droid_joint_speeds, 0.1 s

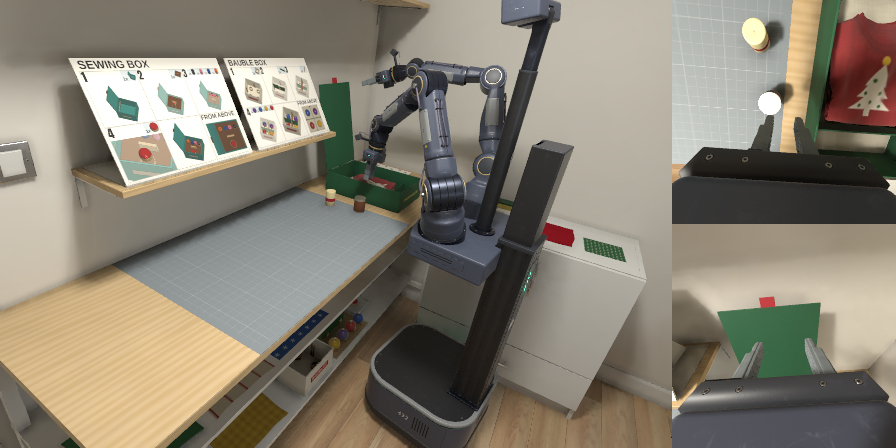R joints -3 19 12 75 -40 25 18, 678 -199 490, 92 12 -38, 13 -99 0, 59. L joints -48 44 -25 94 -6 49 39, 474 5 153, 13 1 -99, 13 -99 0, 29. Torso joints 556. Base. Camera -371 1301 684, 54 -71 -45, -76 -64 9

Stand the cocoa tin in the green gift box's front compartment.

[0.00, 0.00, 0.00, 0.00, 0.00, 0.00, 0.00, 0.46, 0.19, 0.10, 0.05, -0.05, 0.05, 0.01, -0.14, 0.56, 0.000, 0.000, 0.000, 0.00]
